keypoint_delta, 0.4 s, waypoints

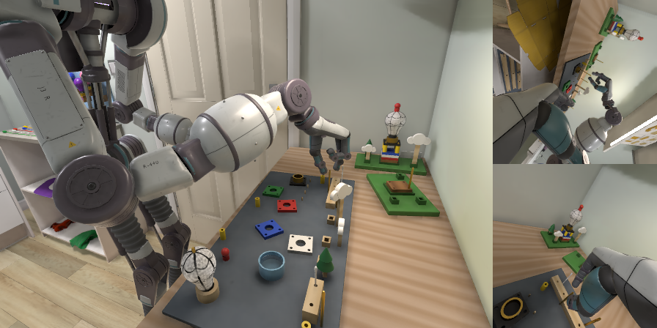R 220 318 675, 9 100 2, 97 -9 21, 8, tips 21 38 153, 24 79 155, 9 54 92. L -97 269 869, 10 -62 -77, -60 -66 45, 119, tips 21 14 152, 30 -130 154, 6 -130 154. Base. Camera 415, -3 40 92, 100 7 0

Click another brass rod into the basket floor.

R501518499495500500504499501t500501500i500500500m500500500 L500500500t500500500 B500500500
